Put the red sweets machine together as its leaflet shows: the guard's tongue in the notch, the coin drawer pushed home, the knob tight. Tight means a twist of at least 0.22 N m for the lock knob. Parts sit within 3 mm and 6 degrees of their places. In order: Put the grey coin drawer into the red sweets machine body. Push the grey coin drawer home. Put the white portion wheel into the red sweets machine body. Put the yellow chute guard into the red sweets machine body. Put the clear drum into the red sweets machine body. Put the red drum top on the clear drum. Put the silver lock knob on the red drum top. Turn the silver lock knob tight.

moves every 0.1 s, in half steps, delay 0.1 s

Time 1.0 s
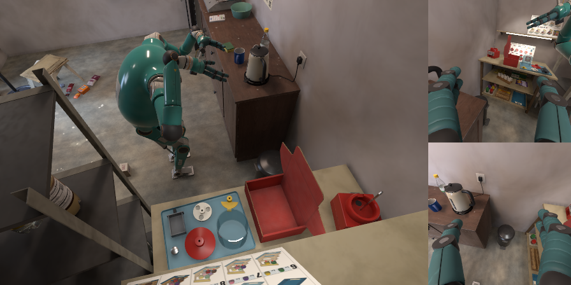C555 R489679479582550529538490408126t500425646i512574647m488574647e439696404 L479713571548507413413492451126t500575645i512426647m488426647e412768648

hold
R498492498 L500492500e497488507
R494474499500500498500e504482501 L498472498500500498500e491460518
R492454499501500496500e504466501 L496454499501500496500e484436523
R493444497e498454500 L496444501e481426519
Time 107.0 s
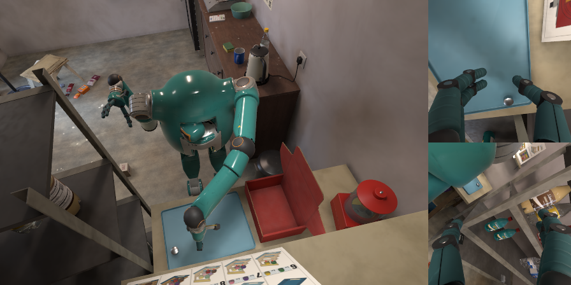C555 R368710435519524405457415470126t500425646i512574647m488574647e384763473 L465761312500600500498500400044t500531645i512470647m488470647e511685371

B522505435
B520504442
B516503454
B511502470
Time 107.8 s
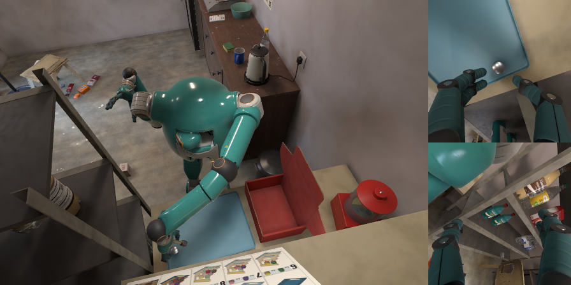C555 R371710445498524403451415480126t500425646i512574647m488574647e396763479 L438761303501600500476501403044t500531645i512470647m488470647e494685349

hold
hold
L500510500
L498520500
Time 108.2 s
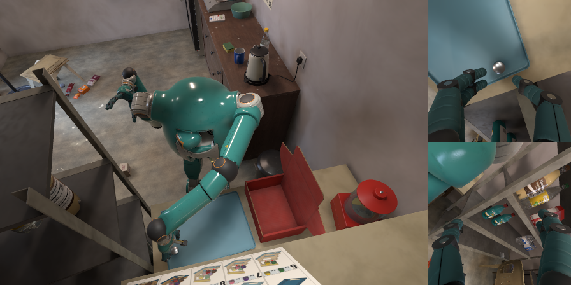C555 R371710444498524403451415480126t500425646i512574647m488574647e396763479 L438761303500600500476500403044t500531645i512470647m488470647e494685349

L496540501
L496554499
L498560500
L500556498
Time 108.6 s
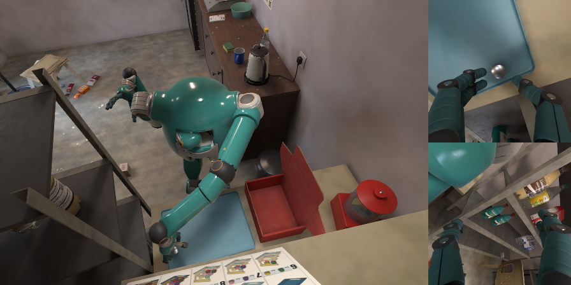C555 R371710445498524403451415480126t500425646i512574647m488574647e396763479 L437770303500600501476501403044t500531645i512470647m488470647e492691350

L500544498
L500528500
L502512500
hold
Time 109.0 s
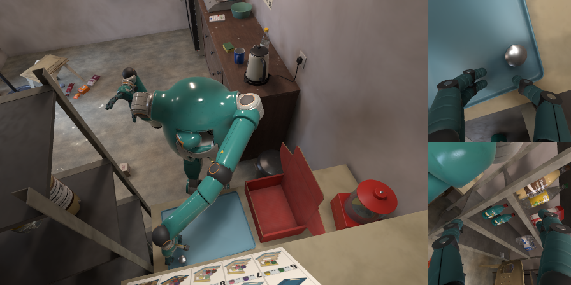C555 R371710445498524403451415480126t500425646i512574647m488574647e396763479 L437778303500600500476501403044t500531645i512470647m488470647e489698352

hold
hold
L498492500
L498482500
L500466500
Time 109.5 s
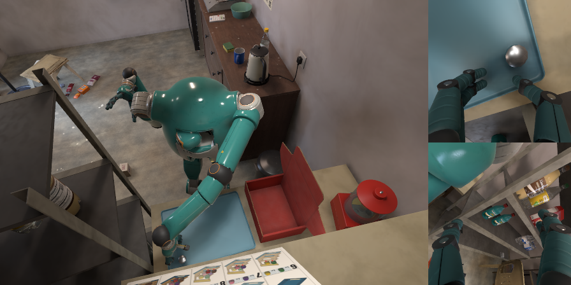C555 R371710445498524403451415480126t500425646i512574647m488574647e396763479 L437778303500600500476500403044t500531645i512470647m488470647e489697352

L502456500
L500450500
L500452500
L498462500
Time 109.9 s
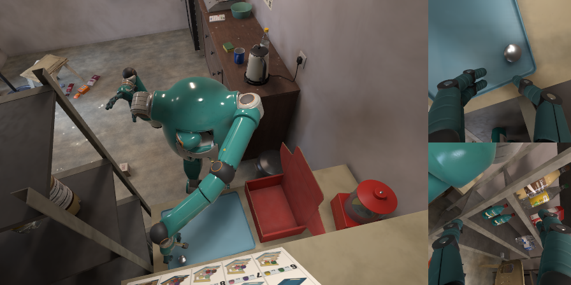C555 R371710445498524403451415480126t500425646i512574647m488574647e396763479 L437770303500600500476500403044t500531645i512470647m488470647e492691350

L500476500
L500488502
hold
hold
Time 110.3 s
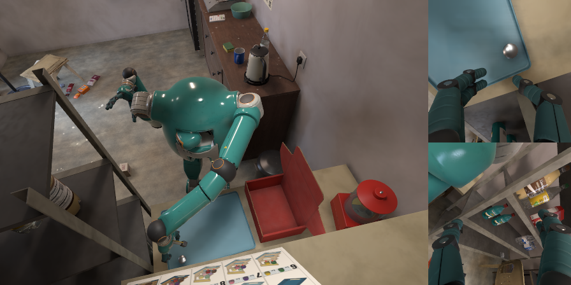C555 R371710445498524403451415480126t500425646i512574647m488574647e396763479 L437764303500600500476500403044t500531645i512470647m488470647e493687349

hold
L511504490
L521508478500502502500
L535518466
L540530459
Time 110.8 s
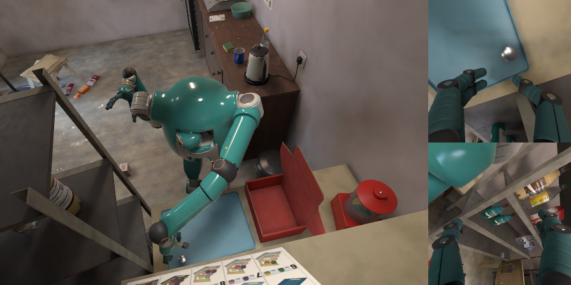C555 R371710445498524403451415480126t500425646i512574647m488574647e396763479 L439764301500600500475500403044t500531645i512470647m488470647e494688349

L533548468
L519558483498500500500
L509554492
L503538495
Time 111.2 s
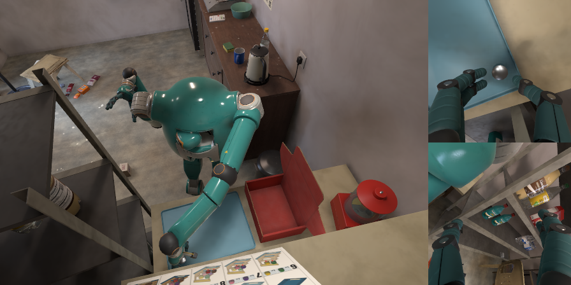C555 R371710444498524403451415480126t500425646i512574647m488574647e396763479 L446774295499600500475500403044t500531645i512470647m488470647e493696350

L500520498
hold
hold
L500504502
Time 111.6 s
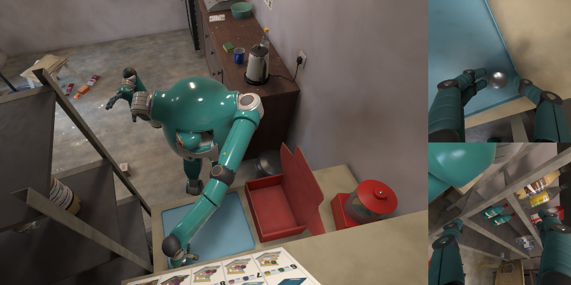C555 R371710445498524403451415480126t500425646i512574647m488574647e396763479 L446778294499600499475499403043t500530645i512470647m488470647e491700351

hold
Lt500502501
Lt500497501i500505500m500504500
L498506502504500497500t500489501i500512500m500512500
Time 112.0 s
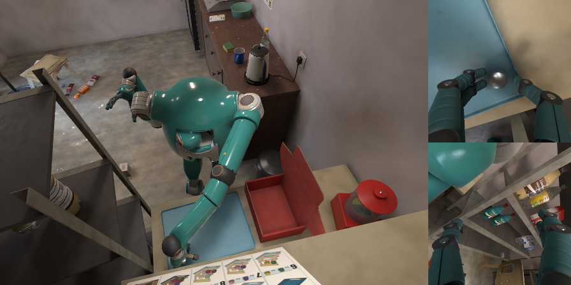C555 R371710445498524403451415480126t500425646i512574647m488574647e396763479 L446778294499600499475499403043t500530645i512470647m488470647e492700351

L499508504504498497500t500489500i500512500m500512500
L499510506t500497499i500502499m500502499
Lt500492497i500505498m500505498
Lt500486494i500509496m500511496
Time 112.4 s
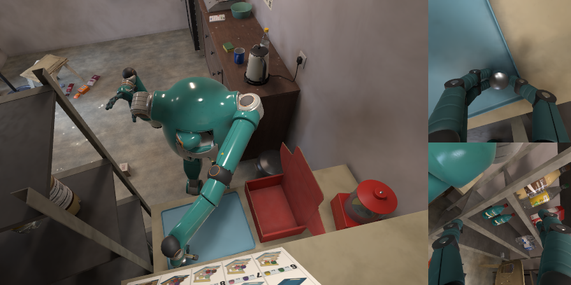C555 R371710444498524403451415480126t500425646i512574647m488574647e396763479 L446780294500600500476500403029t500524645i512478647m488478647e489702352

Lt500483494i500513496m500514496
hold
Lm500514496
L500498500
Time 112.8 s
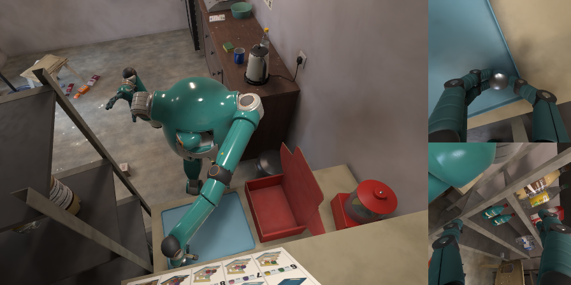C555 R371710445498524403451415480126t500425646i512574647m488574647e396763479 L446779295500600500476500403025t500521644i512481646m488479646e489702352

L500490500i500510497
L500478502500498500500
L505454505500492500500
L512432512500484500500
